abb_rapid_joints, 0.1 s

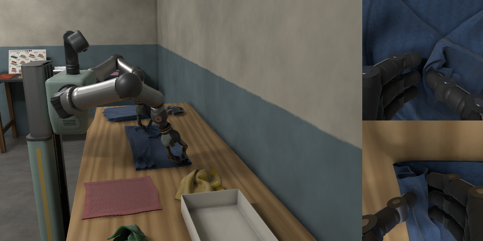R joints 114 36 -123 118 -57 -14 -19, 555 -154 35, 40 7 -91, -90 -12 -41, 12, tips 0 -15 145, 23 14 146, 0 14 146, -23 14 146. L joints 129 69 -131 140 -75 -2 -15, 383 319 41, 14 2 -99, 98 14 14, 6, tips 0 14 145, 23 -11 146, 0 -11 146, -23 -11 146. Torso joints 615. Base. Camera 450 -1653 674, 7 95 -29, 100 -7 0
T_ROB_R: MoveAbsJ [113.8,36.1,-122.5,118.4,-56.9,-14.2,-19.5], vmax, fine, tool0;
T_ROB_R: g_MoveTo 12.0;
T_ROB_R: Set_thumb [0.0,-15.5,144.7];
T_ROB_R: Set_index [23.0,13.7,146.3];
T_ROB_R: Set_middle [0.0,14.2,146.3];
T_ROB_R: Set_ring [-23.0,13.6,146.3];
T_ROB_L: MoveAbsJ [128.6,68.8,-130.5,139.5,-75.3,-2.2,-15.3], vmax, fine, tool0;
T_ROB_L: g_MoveTo 6.3;
T_ROB_L: Set_thumb [0.0,13.5,145.0];
T_ROB_L: Set_index [23.0,-10.9,146.5];
T_ROB_L: Set_middle [0.0,-10.5,146.0];
T_ROB_L: Set_ring [-23.0,-10.8,146.3];
Set_torso [614.7];
Set_base [0.0,0.0,0.0];

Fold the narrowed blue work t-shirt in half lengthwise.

T_ROB_R: MoveAbsJ [115.1,34.5,-122.6,115.3,-58.3,-7.1,-20.1], vmax, fine, tool0;
T_ROB_R: g_MoveTo 17.4;
T_ROB_R: Set_thumb [0.0,-19.1,144.7];
T_ROB_R: Set_index [23.0,17.3,146.3];
T_ROB_R: Set_middle [0.0,17.7,146.3];
T_ROB_R: Set_ring [-23.0,17.3,146.3];
T_ROB_L: MoveAbsJ [129.1,68.4,-130.1,139.2,-75.9,0.0,-15.2], vmax, fine, tool0;
T_ROB_L: g_MoveTo 11.4;
T_ROB_L: Set_thumb [0.0,16.1,145.0];
T_ROB_L: Set_index [23.0,-14.6,146.5];
T_ROB_L: Set_middle [0.0,-14.2,146.5];
T_ROB_L: Set_ring [-23.0,-14.5,146.3];
Set_base [0.1,0.0,0.0];
